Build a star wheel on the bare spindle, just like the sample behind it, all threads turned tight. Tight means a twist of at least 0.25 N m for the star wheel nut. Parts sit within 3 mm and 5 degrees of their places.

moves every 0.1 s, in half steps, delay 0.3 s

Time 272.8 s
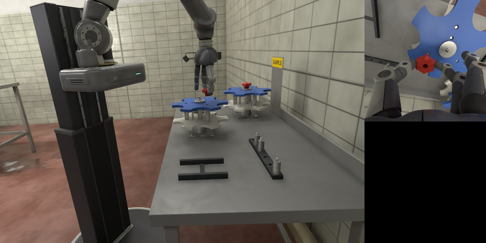C518 R523542505501600500470501595044t500466676i530595676m500532678r470595676e460398485

R492538516501490502500
R498526504
R500508500
hold
hold
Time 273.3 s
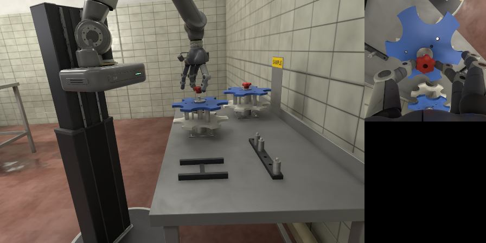C518 R517546517501600500446500584044t500466676i530595676m500532678r470595676e462399488

hold
hold
hold
R499502498
R500504497
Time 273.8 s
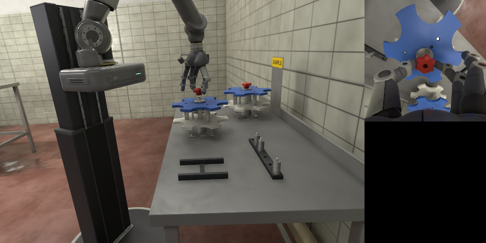C518 R517547517501600500446500584044t500466676i530595676m500532678r470595676e463399488

R502504496
R503506498
R502512499
R499516498
R499518498
R500518500
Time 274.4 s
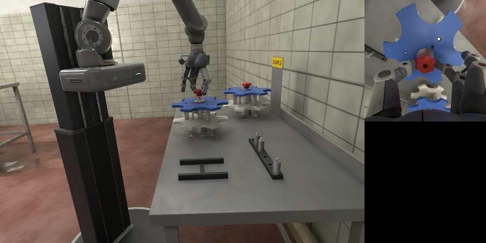C518 R517548516501600500446500584044t500466676i530595676m500532678r470595676e464400488

R500512500e507504510
hold
hold
hold
R500504500501524502500t500512497i500499501m500480494
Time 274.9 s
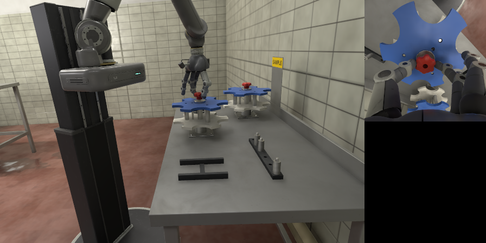C518 R517552516501600500446500584044t500466676i530595676m500532678r470595676e467402489

R502504499500554500500m500479494
R502504499500580500500
R502502499502598499500
R500504497500606500500
R500504497500608500500e488502537
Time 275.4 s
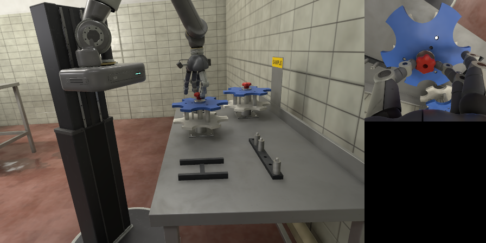C518 R517552516501600500471500596043t500466676i530595676m500532678r470595676e467402491

R500502497500608500500
R499502496500608500500
R499504496500608500500
R498504497500608500500
R498502497500608500500
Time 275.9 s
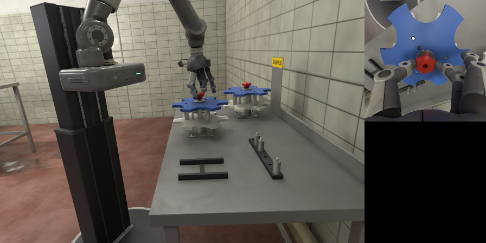C518 R517552516501600500564499576043t500466676i530594676m500532678r470595676e463401499

R496504495500608500500e485508539
R495504496500608500500
R495502496500608500500
R495504496500608500500
R494504499500608500500
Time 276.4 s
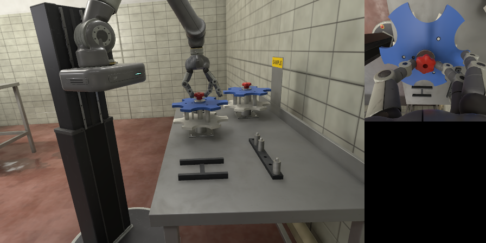C518 R517552516501600499599499485043t500466676i530594677m500532678r470595676e459403507

R494504499500608500500e485516546
R494504499501606502500t500509498m500484496
R494504499501592502500t500503499m500495499
R494504499500572500500t500499500m500501500
R494502499498542501500t500498500m500502500
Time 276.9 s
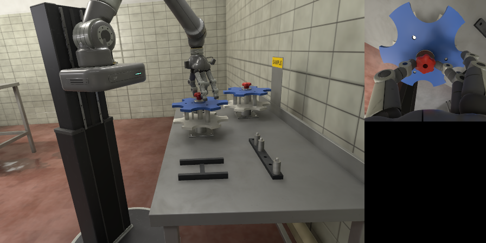C518 R517552516500600499539499408043t500466676i530594677m500532678r470595676e455406518

R496502501t500497500m500503500
Rt500496500m500504500
Rt500495500i500515492m500505500r500515492
Ri500517491r500519489
R490498507502494499500i500517490m500502500r500519489
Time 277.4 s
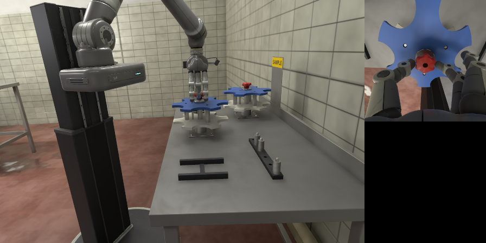C518 R516553516499600499496499400049t500463676i530594677m500535678r470595676e453408524

R478494514502488499500i500516489r500516489
R471494522502484499500i500514490r500512491
R466496528500480500500i500511492
R470500540500472500500r500504496
R477500552500466500500i500502498m500498500r500503497
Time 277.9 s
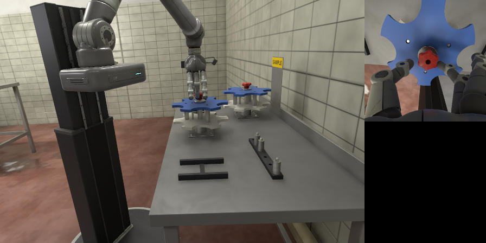C518 R512552519500600500504500400058t500459676i530619662m500540678r470620661e450406523

R495500554500462500500m500495500r500503497
R523500550500460500500i500503498m500493500r500505496
R549500528502460499500m500495500e523514510
R561504501502458499500i500502498r500503497e538514501
R549506468501458502500m500509502
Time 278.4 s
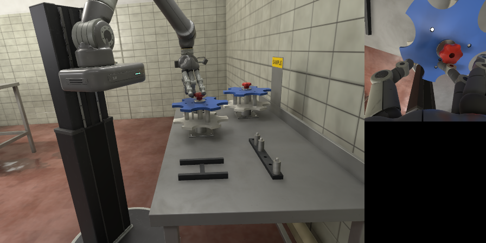C518 R506552529500600499530500404056t500459676i530622659m500538678r470621660e446405523

R531506444501460502500m500512502
R506504428501462502500m500516503
R479502423501464502500m500517502
R448504431501466502500m500512501
R436502455500466500500
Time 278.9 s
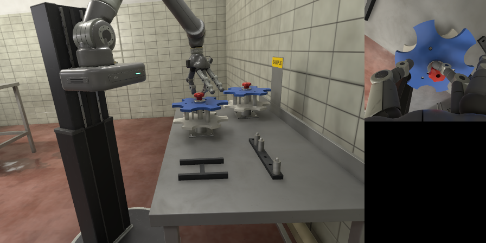C518 R519552525501600499567499426054t500459676i530625657m500535678r470625657e455406520

R436500485500464500500m500500501
R440500510500462500500m500497500
R454502529498462501500m500491499
R476502548500462503500m500486499
R510500560501458502500m500485499
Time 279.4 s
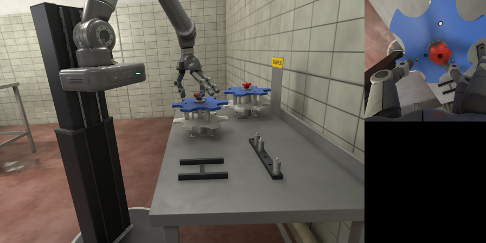C518 R503552515501600500588499453071t500459676i530625657m500553679r470625657e450399508

R541502554500456500500m500497500
R554504519500458503500m500505501
R560504487501460502500m500508502
R556502458501462502500m500511502
R545502436501464502500m500513502
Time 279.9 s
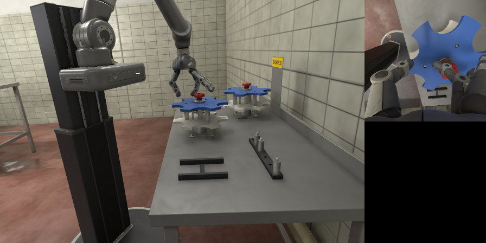C518 R503552525501600499599499483048t500459676i530625657m500530676r470625657e450400510

R520504417500466500500m500509501
R493502418500466500500
R469500438498464501500m500497500e492488466
R454502459498464501500m500495500e482486473
R446502485498464501500m500491499e478486481
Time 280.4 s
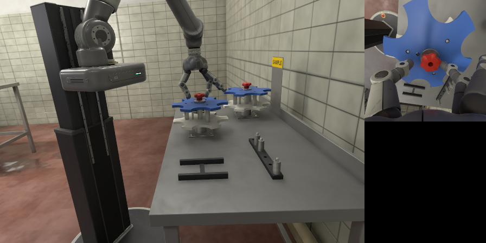C518 R514552512501600500598499520065t500459676i530625657m500546679r470625657e459401504

R444502512500462503500m500486499e478488491
R457502545500458503500m500484498
R484502565498454501500m500496500
R521506554498456501500m500504501
R549504535498460501500m500507502
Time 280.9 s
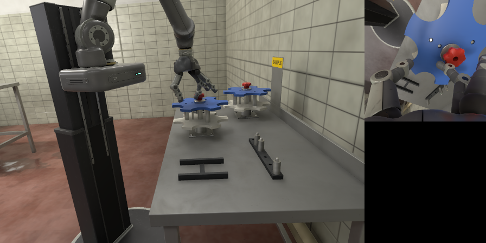C518 R502552505500600501587499550052t500459676i530625657m500534677r470625657e455397496

R564502512498462501500m500509502
R575500493500464500500m500510502
R574502465500466500500m500507501
R555502441501464502500
R526500435500464500500
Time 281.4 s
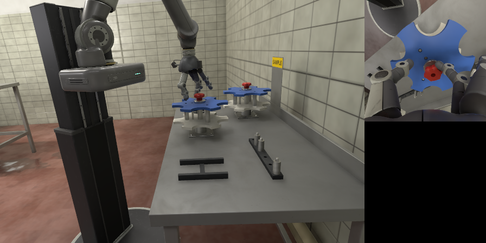C518 R512552516501600500557500582059t500459676i530625657m500541679r470625657e461401499

R502500436500464500500m500494499
R477502447500464500500m500489499
R454504465498462501500m500483498
R434502495500458503500m500482498
R434504529500456503500m500494499
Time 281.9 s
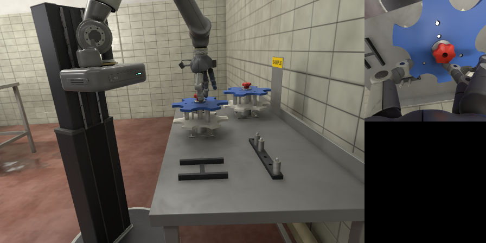C518 R521553501501600500527499596070t500459676i530625657m500552679r470625657e466401489

R473506550497458500500m500504501
R502506559497460502500m500507502
R522504556498464501500m500511503e519512528
R535502546500470500500m500513503
R539502538499480498500m500512502
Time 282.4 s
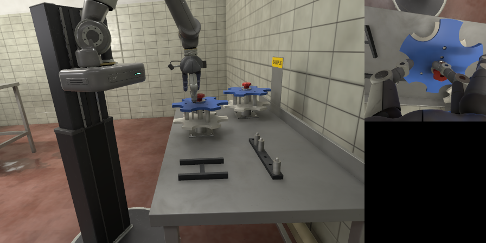C518 R510553507500600500490500599046t500459676i530625657m500528676r470625657e462399488

R537502532500488500500m500510501
R516502518500494500500m500504500
Rm500499500
Rm500497500
hold
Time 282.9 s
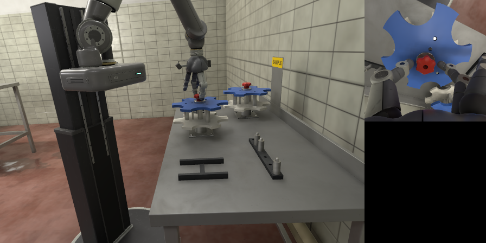C518 R517553516500600500471500596061t500459676i530625657m500542678r470625657e466402492

Rt500502500m500497500
R500498500t500511500m500490500
R500498500500502500500t500502500m500496499r500499501
Rt500509499i500496504m500486497r500495504
R500500500500504500500t500516496i500493506m500476493r500493506
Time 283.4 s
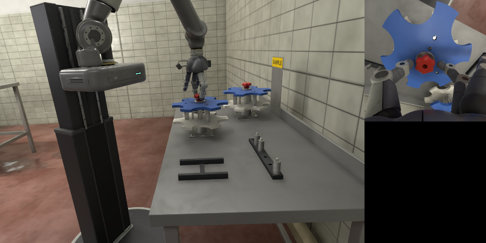C518 R517553516500600500471500596057t500459676i530625657m500540678r470625657e467402493

R500500500500516500500t500523493i500493506m500467488r500492506
R500500500500532500500i500492506r500492506
R500500500500546500500t500524493i500492506m500467488r500492506
R500500500500554500500t500524493i500492506r500492505
R500500500500544500500i500492505r500492505
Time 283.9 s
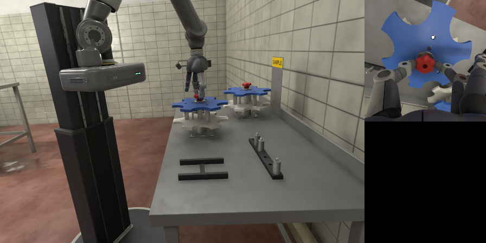C518 R517553516500600500484500599043t500465675i530617663m500531677r470616664e466402494

R500500500500530500500i500492505m500466488r500492505
R500500500500522500500i500493504r500492505
R500500500500520500500i500493504r500492505
R500500500500520500500i500494503r500491504
R500500500500520500500
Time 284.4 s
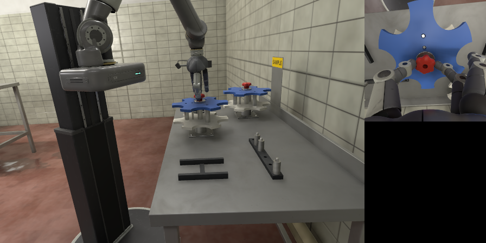C518 R517553516500600500519500598043t500466675i530606671m500532677r470606671e466402496

R500500500500532500500i500496502r500495502
R500500500500550500500i500496502
R500500500500558500500
R502500499500560500500e489502526
R502500499500560500500
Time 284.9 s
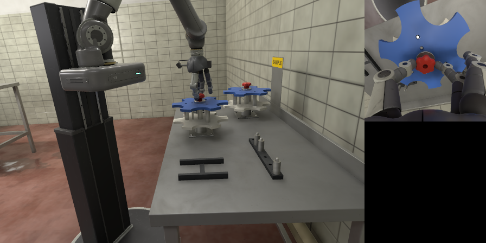C518 R517553516500600500542500591043t500466675i530599675m500532677r470595676e465402497

R502500499500560500500i500498500
R504500495499548498500
R504500492499534498500
R500500497500494500500t500521493m500467488
hold
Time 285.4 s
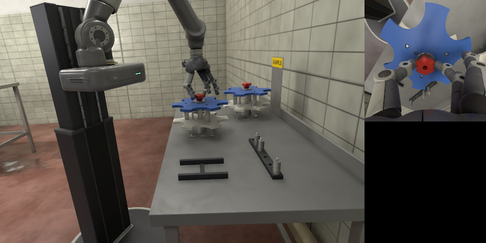C518 R516553517500600501583500556042t500467675i530595676m500532677r470594676e462402503

hold
R502500496500502500500
hold
R502500496500504500500
R503500498500528500500t500520494m500469489
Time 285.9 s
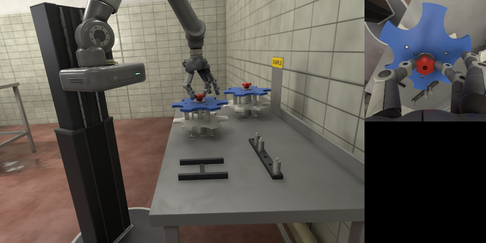C518 R516553517500600501583499556041t500467675i530594676m500531677r470594676e462402503

R505500496500552500500
R506500495498560501500
R506500498500556500500t500520494
R503500500500536500500m500470489
R502500499
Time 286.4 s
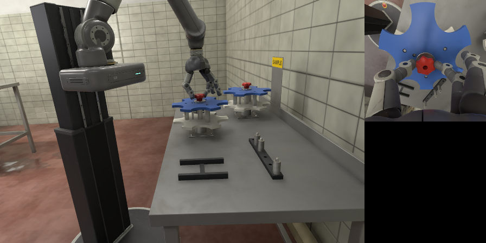C518 R517553517500600501594499533042t500466675i530594676m500532677r470594676e462403504

hold
R501500494t500520494m500473490
R501500494500504500500
R502500493500522500500
R502500493500540500500
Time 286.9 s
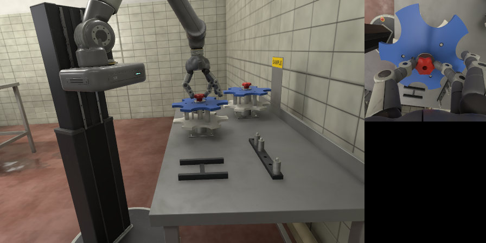C518 R517553518500600501599500513041t500466676i530594676m500530677r470594676e461403507

R502500493497546500500t500519494m500474491
R503500490497542500500
R502500486500528500500t500518495
Rt500516495m500477492
Rt500514496m500480493
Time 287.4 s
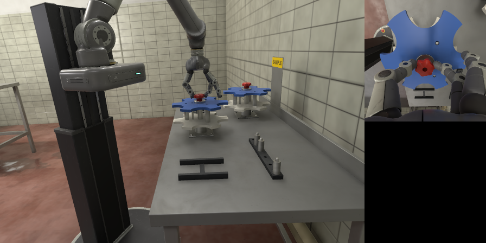C518 R518553519501600500599499487038t500468675i530594676m500529677r470594676e460404509

Rt500513496m500481493
R497500482498506501500t500512497m500483495e496502508
R498500481498524501500
R498500481497544500500
R497500480498550501500t500512497m500484495
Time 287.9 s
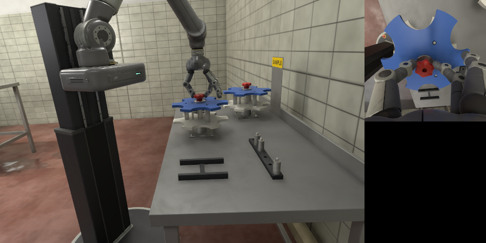C518 R518553519501600501598500479037t500468675i530594676m500528677r470594676e460404510

R499502486498542501500
R499502488498526501500
Rt500515496m500480494
hold
R496502491t500516495m500479493
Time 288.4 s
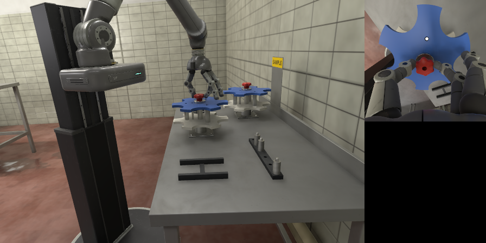C518 R518553518501600500585500448041t500466676i530594676m500530678r470594676e458405514

R496502491498508501500
R497502490498528501500
R499502488500550500500
R495502486498556501500
R491500484498550501500
R489500486498530501500
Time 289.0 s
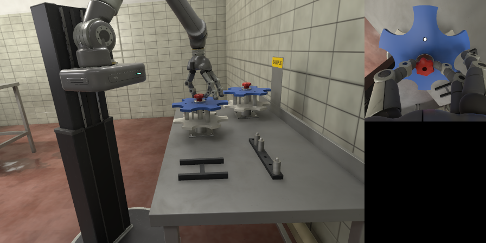C518 R519553518501600500580499440040t500466676i530594676m500529677r470594676e458406515

hold
hold
R499498498500500500500t500516496m500480493
hold
R498500497
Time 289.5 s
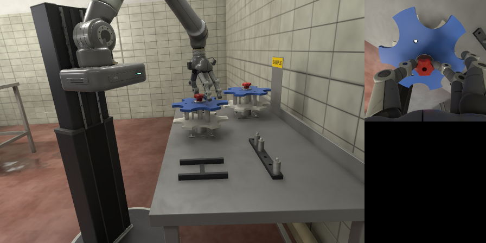C518 R519553517501600500556499417039t500466675i530594676m500528677r470594676e457407519

hold
R500500500500500500500
hold
hold
hold
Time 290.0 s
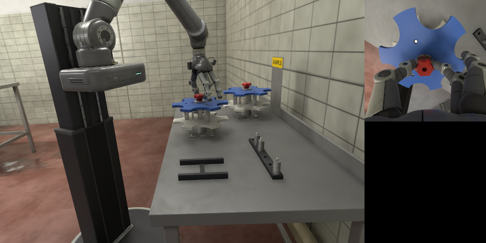C518 R520553518501600500557499418039t500466675i530594676m500528677r470594676e457407519

R499500498t500515496
R495500494t500507498m500490497
R491502492500502503500t500499500m500500501
R491502492500504503500t500498500m500501500
R491498492t500498500m500502500
R495482496t500497500m500503500
R497466500t500492500i500510495m500510500r500510495
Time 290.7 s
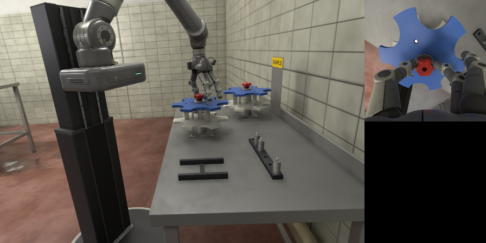C518 R519553517501600500557499418041t500466675i530594676m500529677r470594676e457407519

R497450500t500489500i500520489m500513500r500517491
R493442498t500493500i500518490r500517491
R488442494i500515490m500505500r500516489
R482446493i500512492m500501500r500514489
R474450492i500510493r500511491
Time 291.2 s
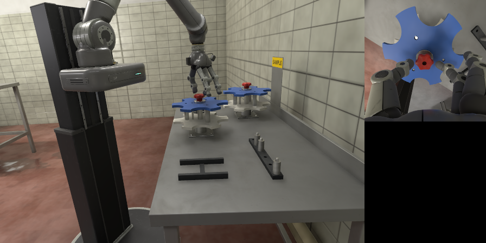C518 R518547516500600500556500417058t500457676i530603672m500539678r470603672e452403516

R468456491500500503500i500507494
R468464491r500504497
R474474492i500502498e476482455
R485486496i500505496
Ri500505496
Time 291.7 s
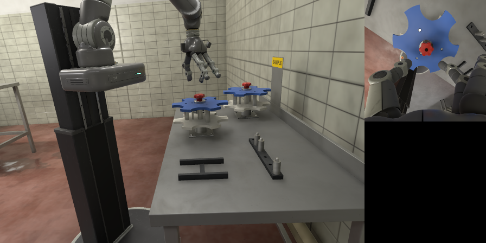C518 R512532514500600500555500417067t500454676i530623658m500544678r470623658e441395505

hold
hold
hold
hold
hold
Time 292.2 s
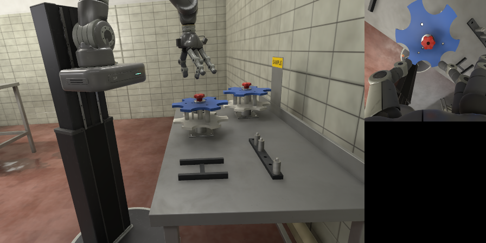C518 R509528514500600500556500417067t500454676i530624658m500544678r470625657e437393498

hold
hold
hold
hold
hold
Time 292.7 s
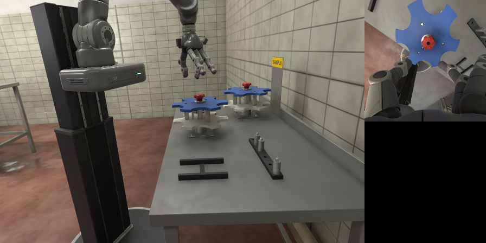C518 R509528514499600500556500417067t500454676i530623658m500544678r470625657e438393498

hold
hold
hold
hold
hold
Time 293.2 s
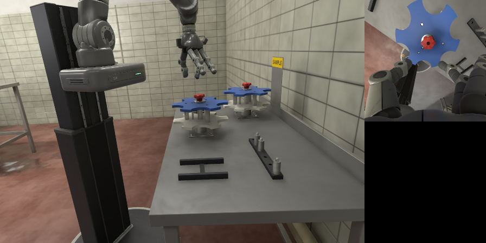C518 R509528513499600500555500417067t500454676i530623658m500544678r470625657e438393498

done
